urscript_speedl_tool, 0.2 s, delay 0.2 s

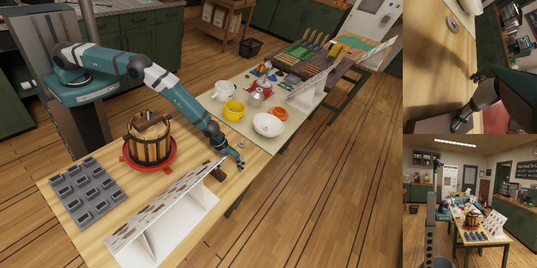R 232 777 550, 2 93 -38, 99 3 13, 96, tips 15 -15 121, 22 106 124, 4 106 125. Base. Camera 1585, 10 71 70, 99 -13 0

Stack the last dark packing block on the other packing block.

speedl(in_tool([-0.008, -0.003, -0.048, -0.02, 0.01, 0.00]), a=5)
rq_move(0)
set_thumb([-0.002, -0.006, 0.000])
set_index([0.000, 0.000, 0.000])
set_middle([0.000, 0.000, 0.000])
set_base([0.000, 0.000, 0.00])
